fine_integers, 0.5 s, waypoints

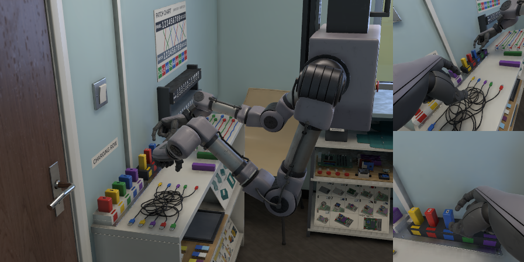R 699 -213 99, 13 68 -72, 99 -2 17, 9, tips 21 32 124, 23 78 125, 5 34 76, -11 32 67, -26 33 61. L 499 124 154, 7 -40 -91, -86 44 -26, 15, tips 21 -35 124, 25 -95 126, 5 -35 76, -11 -33 67, -26 -32 61. Base. Camera -91 1417 785, 34 -88 -34, -93 -36 -3
69871,-21332,9868,-17878,-18745,-8812,914,2055,3188,12440,2332,7812,12478,500,3391,7630,-1058,3230,6715,-2599,3273,6074,49917,12378,15384,14775,-25454,5902,1525,2083,-3458,12448,2491,-9515,12579,500,-3450,7576,-1061,-3267,6723,-2589,-3227,6098,0,0,0

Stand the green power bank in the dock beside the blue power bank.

61845,-24629,9008,-15125,-25863,-7992,908,2049,3175,12440,2332,7812,12578,500,3374,7669,-1011,3167,6789,-2629,3273,6076,49866,12425,15362,14782,-25456,5888,1510,2098,-3408,12472,2472,-9503,12593,500,-3453,7586,-1024,-3263,6754,-2606,-3186,6178,2,-1,1
